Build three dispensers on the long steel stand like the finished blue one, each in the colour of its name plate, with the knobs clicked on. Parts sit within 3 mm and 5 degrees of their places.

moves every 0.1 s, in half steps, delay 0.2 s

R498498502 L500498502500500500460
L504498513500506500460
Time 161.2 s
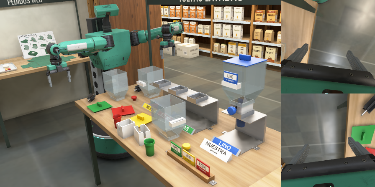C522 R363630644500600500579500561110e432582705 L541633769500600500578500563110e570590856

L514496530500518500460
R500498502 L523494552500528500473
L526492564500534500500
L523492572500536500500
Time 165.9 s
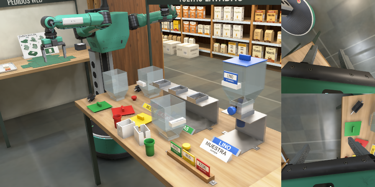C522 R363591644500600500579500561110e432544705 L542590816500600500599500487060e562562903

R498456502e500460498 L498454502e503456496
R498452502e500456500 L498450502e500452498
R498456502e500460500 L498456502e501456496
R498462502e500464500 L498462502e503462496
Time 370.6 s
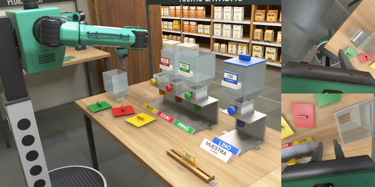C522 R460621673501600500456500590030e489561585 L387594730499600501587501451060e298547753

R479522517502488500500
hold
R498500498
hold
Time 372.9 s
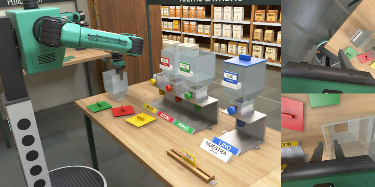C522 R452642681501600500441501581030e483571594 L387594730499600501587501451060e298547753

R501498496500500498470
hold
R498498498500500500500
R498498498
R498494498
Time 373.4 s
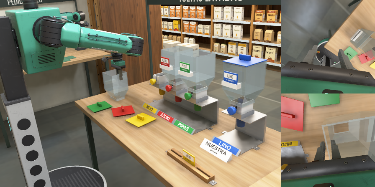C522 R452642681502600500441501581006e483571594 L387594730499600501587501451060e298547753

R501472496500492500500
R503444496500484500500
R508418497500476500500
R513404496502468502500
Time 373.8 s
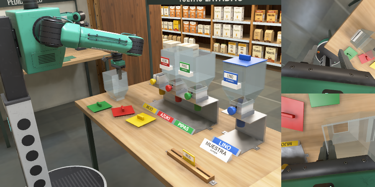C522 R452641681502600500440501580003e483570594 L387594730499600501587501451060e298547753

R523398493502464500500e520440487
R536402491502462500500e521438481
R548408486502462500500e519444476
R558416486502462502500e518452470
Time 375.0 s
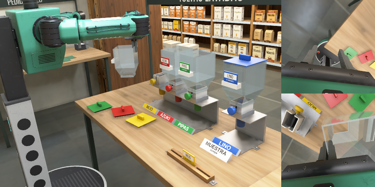C522 R484596674501600500401501515003e492544581 L387594730499600501587501451060e298547753

R592458480502462500500e501476492 Le506496501
R590458478500462500500e500474500
R587466469500462500500
R588470459502462502500
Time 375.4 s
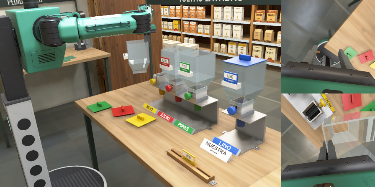C522 R504587671501600501401501487003e494539577 L387594730499600501587501451060e298546753

R585484451502462502500
R581494450500464500500
R562504460500472500500
R540508471500480500500
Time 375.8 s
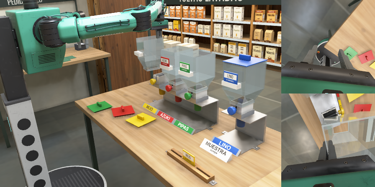C522 R522582663501600501408501460003e494537574 L387594730500600501587501451060e298547753

R518508484
hold
hold
hold
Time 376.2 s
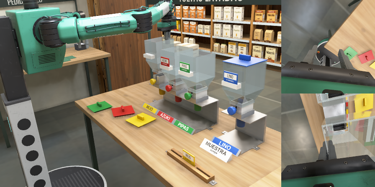C522 R533584658502600501416502446003e495538571 L387594730499600501587501451060e298547753

hold
R496496497497500504500
R497496495
R497494495500500502500
hold
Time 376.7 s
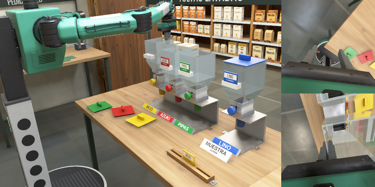C522 R532584658501600500415501447003e495538572 L387594730499600501587501451060e298547753

R496496497
hold
R498500498
R500512498e497502508
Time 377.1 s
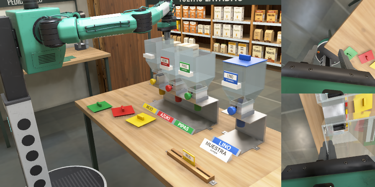C522 R532584658501600501415501447003e495538571 L387594730499600501587501451060e298547753

R502526500e497510510
R502530500500498502500e497516510
R500528498e499516510
R499524496e499512508
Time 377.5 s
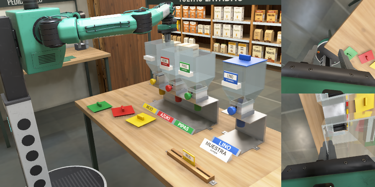C522 R533588658501600501415501447003e495539572 L387594730499600501587501451060e298547753

R497516495
R496506497
hold
hold
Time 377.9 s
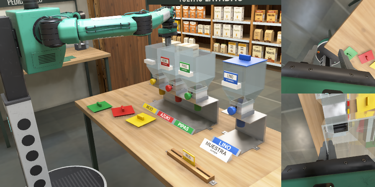C522 R533593658500600501416501446003e495541572 L387594730499600501587501451060e298547753

hold
R499500496500500500517
hold
hold
hold
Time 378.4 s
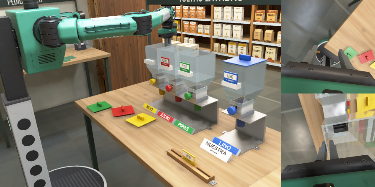C522 R533593658501600501416501446019e495541572 L387594730499600501587501451060e298547753

R498488498
R498468498
R498448498
R497436495
R485428490
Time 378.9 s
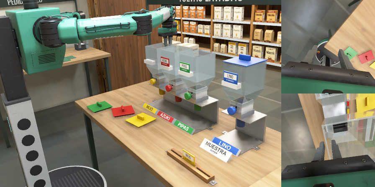C522 R533591658500600501416501446020e495540572 L387594730499600501587501451060e298547753

R467422477
R441434462e505472450
R418460449e507480434
R403490440500502500515
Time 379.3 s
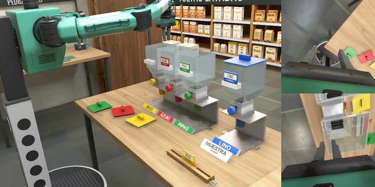C522 R530577657501600501416501446020e495535570 L387594730499600501587501451060e298547753

R399508440500504500500
R399520444500508502500
R400530448498512502500
R405548457498514502500e499522460
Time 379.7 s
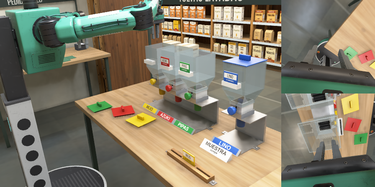C522 R511573646502600501415502447020e496533554 L387594730499600501587501451060e298547753

R415570468500516502500e498528471 Le506504501
R426588478500516502500e500538484
R438600483500516502500e499546494
R445600489500516500500
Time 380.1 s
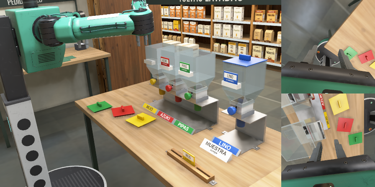C522 R492582637501600501411502455035e496537544 L387594730500600501587501451060e298546753

R449602491500516500500
R451604491500516500500
R452604494500516500500
R456606494500516500500
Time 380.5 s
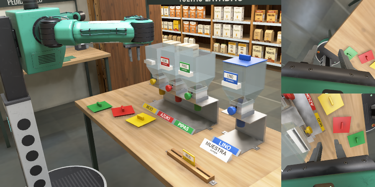C522 R480603635501600500406501466035e496547543 L387594730499600501587501451060e298547753

R456608494500514500500e492556515
R458606494500510500500e492550515
R458604496
R458606496
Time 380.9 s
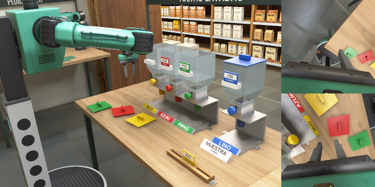C522 R471626634501600500403501477035e494559545 L387594730499600501587501451060e298547753

R460606497
R462606497
R466600495
R472584496
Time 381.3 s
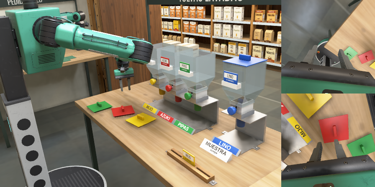C522 R463648634501600500402501478035e492571549 L387594730499600501587501451060e298547753

R480558497e488528513
R490532499
R496512497
hold
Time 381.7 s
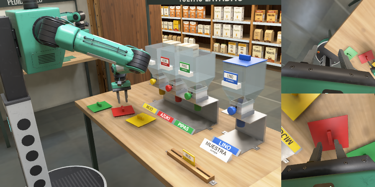C522 R457666634501600500402501478035e488581551 L387594730499600501587501451060e298547753

R500498498
hold
hold
hold
R500498498
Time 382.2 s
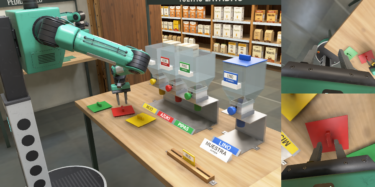C522 R457668634501600500402501478035e488581552 L387594730499600501587501451060e298547753

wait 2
R498514498502502500500
R496530497
R494538497
R496536497
R498530498
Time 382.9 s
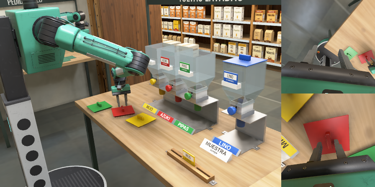C522 R456672634501600501402501479035e487583552 L387594730499600501587501451060e298547753

R498520498
R498510498
hold
hold
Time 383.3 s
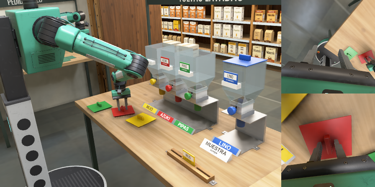C522 R456677634501600501402501479035e485586553 L387594730499600501587501451060e298547753

hold
R500498498500500500465
hold
hold
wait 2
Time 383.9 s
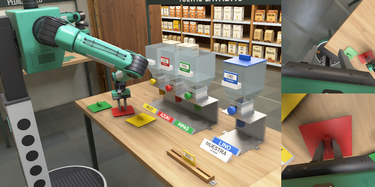C522 R456678634501600501402501479014e485587553 L387594730499600501587501451060e298547753

hold
R501486496
R505464493
R512438487
R519416478e522450471
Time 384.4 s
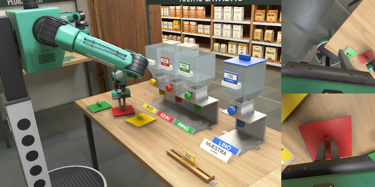C522 R456676633501600501402501479013e485586552 L387594730499600501587501451060e298547753

R526402473e523440461
R530396470e522434457
R533396468500498500500
R533396468500494500500
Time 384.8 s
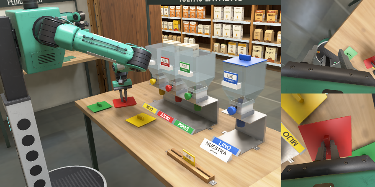C522 R461659629501600501402501479013e489577546 L387594730499600501587501451060e298547753

R532396470500492500500
R534396470500492500500
R534396470500492500500
R534396470500490500500e501438462
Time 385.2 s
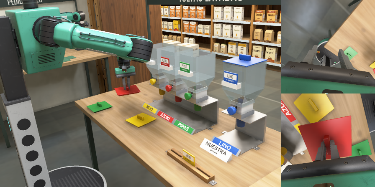C522 R468637623501600501403501475013e492564536 L387594730499600501587501451060e298547753

R536396471498490500500
R538396473498490500500
R538398473500490500500
R540398473500490500500
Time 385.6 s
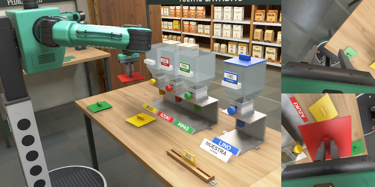C522 R475616618501600501405501469013e492552527 L387594730499600501587501451060e298547753

R542400473500490500500
R544400476500490500500
R549402478500492500500e493458481
R555404483500492500500e495460489
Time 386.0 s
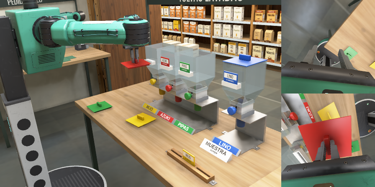C522 R484595612501600501408501462013e491543520 L387594730499600501587501451060e298547753

R564412489500490500500e499468504
R575422494500490500500e503474510
R589442502498490500500e508478527
R599464511500490500500
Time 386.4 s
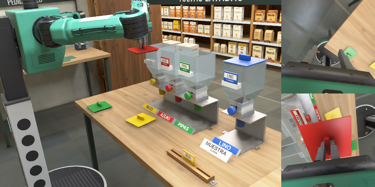C522 R496576610500600501410501456013e489535517 L387594730499600501587501451060e298547753

R606482518500490498500
R607498516500492498500
R605506514500492498500
R601514512500494498500e513502550
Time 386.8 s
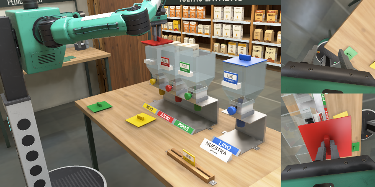C522 R518569612500600501414500449013e491532523 L387594730499600501587501451060e298547753

R587518510e512500548
R562520506
R534518503
hold
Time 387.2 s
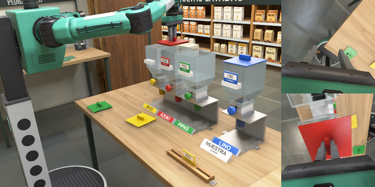C522 R536572615500600500416500446013e494533532 L387594730499600501587501451060e298547753

hold
R498498498
hold
R500508500
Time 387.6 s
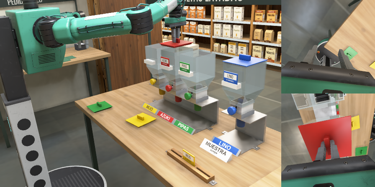C522 R540574615501600500416501447013e494533534 L387594730499600501587501451060e298547753

R502522502500500498500
R504530503
R502526500
R500520500
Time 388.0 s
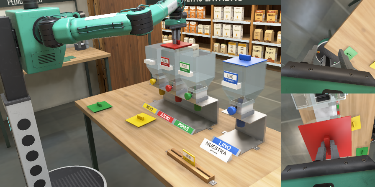C522 R541577616501600500416501447013e494534534 L387594730499600501587501451060e298547753

R498516498
R496510497
R498504498
hold
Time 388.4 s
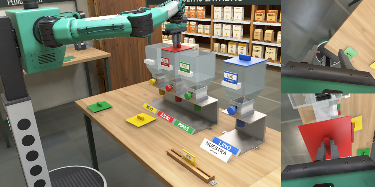C522 R541582616501600500416501446013e495537534 L387594730499600501587501451060e298547753

hold
R498500498502500500517
hold
hold
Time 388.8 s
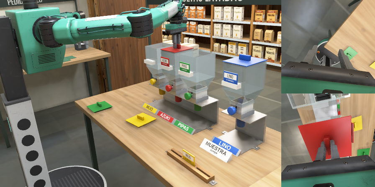C522 R541582616501600500416501447013e495537535 L387594730499600501587501451060e298547753

hold
R498494500
R498476500
R496454499
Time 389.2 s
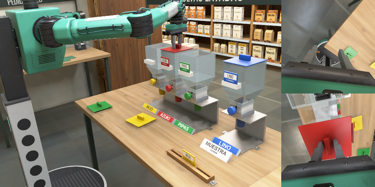C522 R541582616501600501415501447030e495537534 L387594730499600501587501451060e298547753

R484432500e499468506
R466428501
R436450508
R411482514498500500505
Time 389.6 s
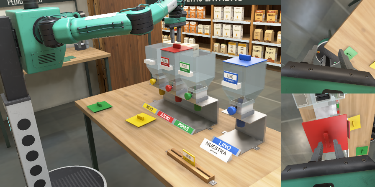C522 R539572616501600501415502447030e494534535 L387594730499600501587501451060e298547753

R399514517
R399536519500500500500
R401552519e499516492
R405558519
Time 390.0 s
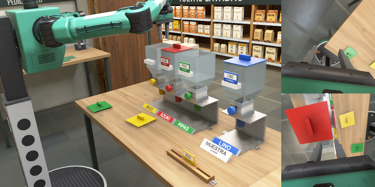C522 R522570619502600500415502447035e494532532 L387594730499600501587501451060e298547753

R407560520
R408564522
R412568522
R414570523
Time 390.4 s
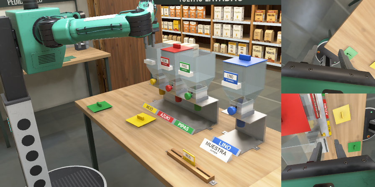C522 R502582624502600501415502447035e494536530 L387594730499600501587501451060e298547753

R416570525
R418572525
R422572528e506530545
R421574530
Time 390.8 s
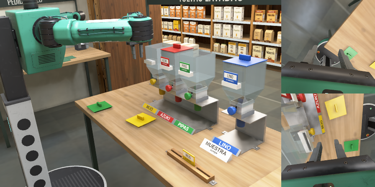C522 R485597629502600501416502446035e495542535 L387594730499600501587501451060e298547753

R425574532
R425578532
R427578532
R429578535
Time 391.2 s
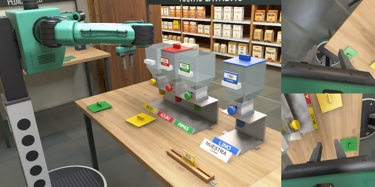C522 R469613636501600501416501446035e496550545 L387594730499600501587501451060e298547753

R429578535
R429578535
R429576533
R427574532e477550567
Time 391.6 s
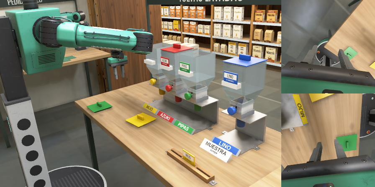C522 R454630643501600501416501446035e494561558 L387594730499600501587501451060e298547753

R423574532
R423574532
R419574529
R420570525
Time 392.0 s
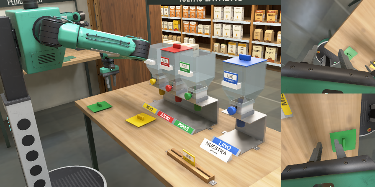C522 R439646650501600501416501446035e490572573 L387594730499600501587501451060e298547753

R422568524
R431564521
R446552515
R465538507
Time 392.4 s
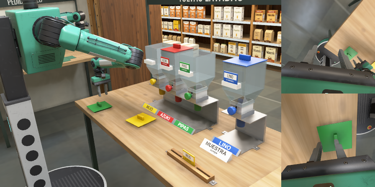C522 R422661656501600501416501446035e481584585 L387594730499600501587501451060e298547753

R484518502
hold
R500498498
hold
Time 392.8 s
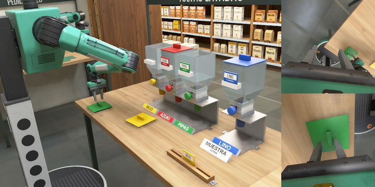C522 R416668658501600501416501446035e475591590 L387594730499600501587501451060e298547753

R500500498
R497514494
R495528491502502502500
R495536491
R497536494e492512501
